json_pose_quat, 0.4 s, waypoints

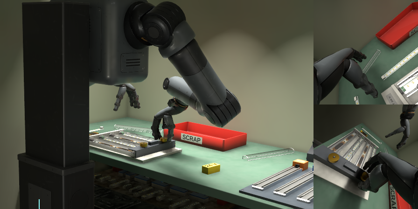R 431 58 921, 0 0 -100, 7 100 0, 42, tips 17 17 124, 26 76 125, 6 76 125, -13 40 67. L 540 362 986, 1 -1 -100, -100 10 -1, 96, tips 17 13 122, 29 -106 123, 6 -107 125, -18 -107 121. Base. Camera -889 -1035 1331, 75 64 -16, 65 -76 2
{"right": {"position": [0.431, 0.058, 0.921], "rotation": [0.002, -0.036, -0.999, 0.000], "gripper": 0.042, "thumb": [0.017, 0.017, 0.124], "index": [0.026, 0.076, 0.125], "middle": [0.006, 0.076, 0.125], "ring": [-0.013, 0.040, 0.067]}, "left": {"position": [0.540, 0.362, 0.986], "rotation": [0.000, 0.671, -0.741, 0.005], "gripper": 0.096, "thumb": [0.017, 0.013, 0.122], "index": [0.029, -0.106, 0.123], "middle": [0.006, -0.107, 0.125], "ring": [-0.018, -0.107, 0.121]}, "base": [0.000, 0.000, 0.000]}

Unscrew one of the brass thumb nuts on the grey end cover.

{"right": {"position": [0.452, 0.089, 0.921], "rotation": [0.002, -0.049, -0.999, 0.000], "gripper": 0.032, "index": [0.026, 0.075, 0.125]}}
